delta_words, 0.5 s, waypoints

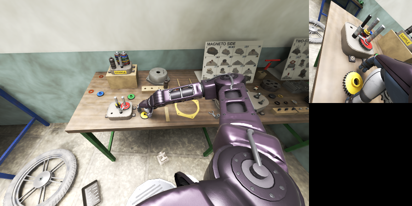R -59 537 389, 0 100 0, -81 0 59, 69, tips 13 -2 105, 19 80 105, 5 80 106, -8 34 56, -18 33 50. Base. Head -29 49. Camera 561, 0 75 66, 100 0 0

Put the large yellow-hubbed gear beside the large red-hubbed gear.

R down 12 cw 1 close 10t500505500i500496500m500495500r500500500l500500500 B500500500 E503500
